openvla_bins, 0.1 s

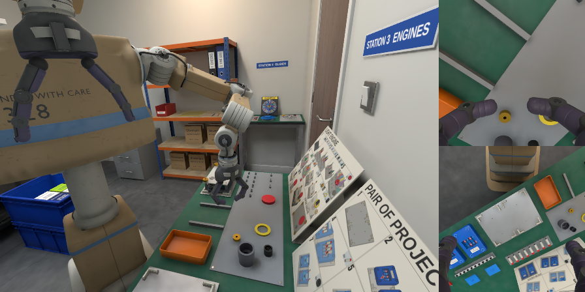R -223 -39 324, 6 94 34, 75 -27 60, 126, tips 0 -74 146, 0 74 147. L 37 194 683, 7 94 34, 93 -18 33, 31, tips 0 24 130, 0 -23 131. Base. Camera 1287, -7 -94 -34

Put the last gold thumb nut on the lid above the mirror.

128 128 128 128 128 128 255 128 128 128 128 128 128 130 139 115 128 122 126 63 128 128 128 128 128 128 128 128 128
